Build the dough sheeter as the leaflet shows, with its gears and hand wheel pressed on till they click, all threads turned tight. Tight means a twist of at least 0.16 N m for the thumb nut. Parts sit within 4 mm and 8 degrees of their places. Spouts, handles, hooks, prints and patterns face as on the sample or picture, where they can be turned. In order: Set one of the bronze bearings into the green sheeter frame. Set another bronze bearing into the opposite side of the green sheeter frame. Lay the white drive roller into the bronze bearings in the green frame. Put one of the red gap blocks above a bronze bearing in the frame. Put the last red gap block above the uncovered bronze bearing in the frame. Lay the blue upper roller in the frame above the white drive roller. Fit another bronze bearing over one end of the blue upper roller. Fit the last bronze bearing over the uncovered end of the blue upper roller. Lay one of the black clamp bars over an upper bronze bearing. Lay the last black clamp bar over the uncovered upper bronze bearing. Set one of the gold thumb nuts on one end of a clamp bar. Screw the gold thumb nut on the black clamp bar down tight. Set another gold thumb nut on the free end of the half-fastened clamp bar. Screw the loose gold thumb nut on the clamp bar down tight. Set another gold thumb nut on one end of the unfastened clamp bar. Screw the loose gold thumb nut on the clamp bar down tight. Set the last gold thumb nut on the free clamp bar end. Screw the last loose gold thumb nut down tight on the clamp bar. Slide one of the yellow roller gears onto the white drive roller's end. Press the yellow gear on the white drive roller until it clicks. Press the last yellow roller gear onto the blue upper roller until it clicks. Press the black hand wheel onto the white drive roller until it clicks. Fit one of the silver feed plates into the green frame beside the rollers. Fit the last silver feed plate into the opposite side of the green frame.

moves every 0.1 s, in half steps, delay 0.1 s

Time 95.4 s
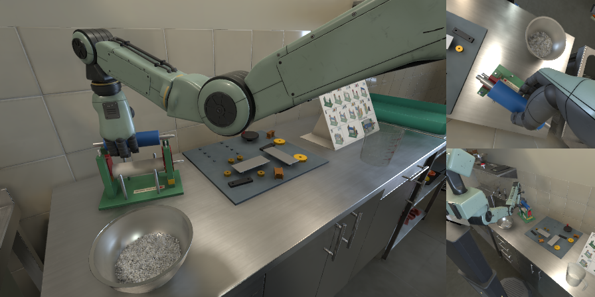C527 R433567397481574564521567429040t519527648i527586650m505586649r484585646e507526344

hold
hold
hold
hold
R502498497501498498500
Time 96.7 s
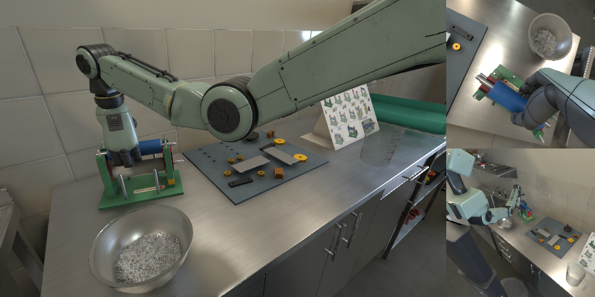C527 R433575396481575564523567429040t519527648i527585650m505586650r484585646e508529343

R501512498
hold
hold
hold
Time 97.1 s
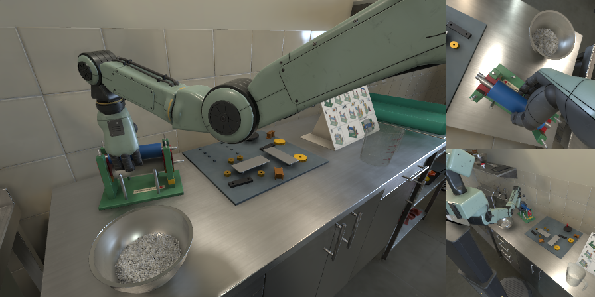C527 R433577396481574564523567429040t519527648i527586650m505586649r484585645e508529343

hold
hold
R500500500t500525494i499485497m500493498r500495499
Rt500508498i500495499m500497499r500498500
Rt500499500i500501500m500501500r500501500
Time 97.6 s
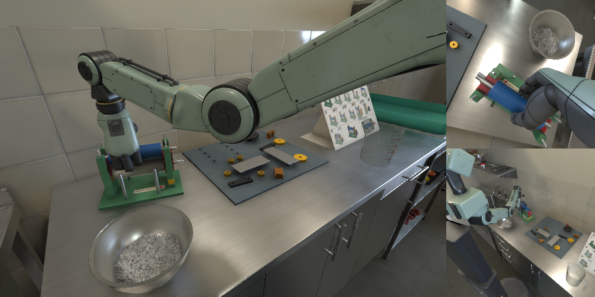C527 R433577396481574564523567429040t519527649i527586650m505586650r484585646e508529343

hold
R503498500i500501500m500501500r500501500
Rt499500500m500501500r500501500
Rt500498500i500502500m500503500r500503500
Rt500493500i500507500m500507500r500506500
